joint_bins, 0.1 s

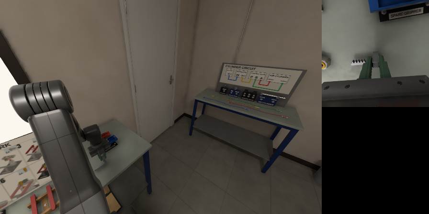R joints 7 42 95 0 43 -8, 507 -124 57, 0 0 -100, 1 -100 0, 15. Torso joints 445. Base. Camera -103 -64 713, 62 -61 -49, -70 -72 0

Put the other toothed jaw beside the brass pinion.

132 127 116 128 141 121 0 128 128 128 128
